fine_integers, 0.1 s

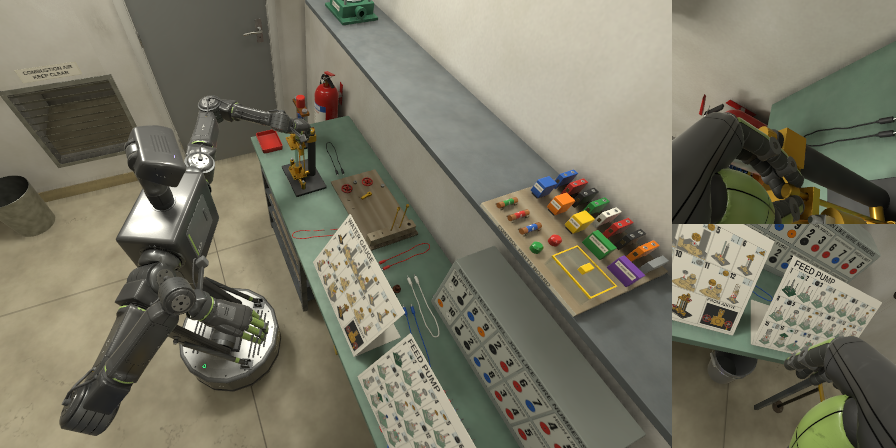R 304 -314 1205, -1 0 -100, 100 1 -1, 96, tips 15 -12 123, 21 106 124, 4 106 125, -13 107 122, -28 104 102. L 355 577 1090, -4 21 -98, -60 -79 -15, 3, tips 15 -37 124, 24 -56 125, 7 -55 125, -10 -43 56, -22 -42 51. Base. Camera 533 -643 2114, 0 60 -80, 100 6 4
30377,-31395,120528,-22152,-22264,108,9600,1499,-1208,12305,2110,10567,12423,397,10633,12532,-1253,10670,12162,-2814,10437,10222,35490,57680,108954,-27976,9269,1563,329,1545,-3689,12391,2427,-5572,12533,655,-5464,12512,-1037,-4286,5575,-2186,-4167,5127,0,0,0

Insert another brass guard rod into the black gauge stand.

30357,-31407,120529,-22150,-22262,100,9600,1492,-1200,12307,2112,10562,12425,393,10631,12533,-1256,10666,12164,-2816,10434,10224,35461,57725,108958,-27997,9263,1562,0,1669,-5401,11772,2168,-4627,12143,596,-4592,12096,-1072,-4241,5591,-2128,-4121,5175,-5,4,-1
